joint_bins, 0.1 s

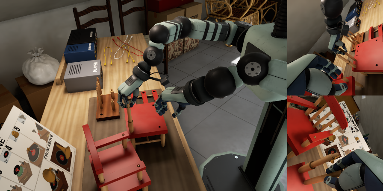R joints 103 4 95 62 69 20 -59, 632 38 211, 13 -5 -99, 92 37 10, 5, tips 13 28 104, 20 43 106, 5 47 105, -8 35 50. L joints 137 58 63 108 44 -18 -71, 520 188 285, 15 -15 -98, -70 68 -21, 20, tips 13 -23 105, 18 -56 106, 4 -56 105, -10 -56 102. Torso joints 709. Base. Camera 663 666 714, -11 -80 -59, -98 18 -6

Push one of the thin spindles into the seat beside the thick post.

127 129 127 129 127 129 128 0 128 128 128 128 128 128 128 128 128 128 128 128 128 128 128 128 128 128 128 64 128 128 128 128 128 128 128 128 128 128 128 128 128 128 128 128
